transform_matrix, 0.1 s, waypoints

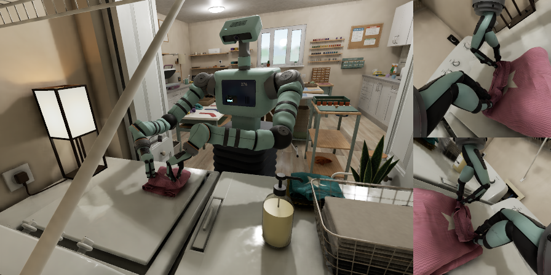R 585 -124 64, 9 18 -98, 58 79 20, 0, tips 13 31 105, 19 41 105, 2 40 105. L 556 -32 65, 15 -8 -99, -88 45 -17, 0, tips 13 -27 105, 18 -39 104, 4 -40 105. Base. Camera 1015 464 470, -76 -55 -35, -57 82 -6
right matrix: -0.809 0.581 0.091 0.585 0.587 0.790 0.177 -0.124 0.031 0.197 -0.980 0.064; gripper: 0.000; thumb: 0.013 0.031 0.105; index: 0.019 0.041 0.105; middle: 0.002 0.040 0.105
left matrix: -0.461 -0.875 0.149 0.556 -0.888 0.454 -0.077 -0.032 0.000 -0.167 -0.986 0.065; gripper: 0.000; thumb: 0.013 -0.027 0.105; index: 0.018 -0.039 0.104; middle: 0.004 -0.040 0.105
base: 0.000 0.000 0.000

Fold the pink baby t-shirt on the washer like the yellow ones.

right matrix: -0.809 0.581 0.091 0.582 0.587 0.790 0.177 -0.125 0.031 0.197 -0.980 0.069; thumb: 0.016 0.058 0.092; index: 0.016 0.024 0.096; middle: 0.004 0.032 0.101
left matrix: -0.452 -0.879 0.154 0.553 -0.892 0.446 -0.073 -0.033 -0.005 -0.170 -0.985 0.070; thumb: 0.014 -0.041 0.101; index: 0.017 -0.031 0.101; middle: 0.003 -0.036 0.103
base: 0.000 0.000 0.001
